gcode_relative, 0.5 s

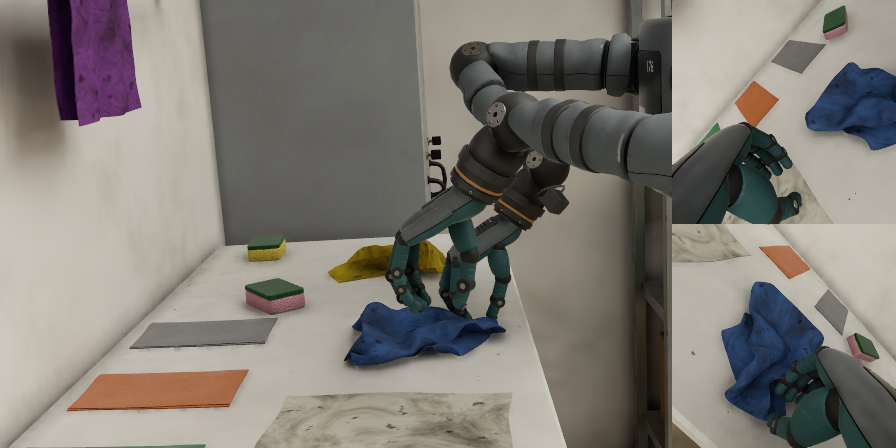R 347 -18 22, 1 -3 -100, 98 18 0, 21, tips 15 29 124, 21 65 126, 4 65 126, -12 66 121, -27 67 109. L 395 208 112, -3 1 -100, -96 29 3, 28, tips 15 -26 124, 21 -68 125, 4 -68 125, -12 -69 121, -28 -71 109. Camera 380 1201 401, 13 -97 -19, -99 -11 -8

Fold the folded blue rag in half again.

T1 G91 G1 X0.3 Y0.6 Z-10.1 A0.2 B-0.2 C0.1 S22.2
T1 M100 (index) 0.7 1.7 -0.4
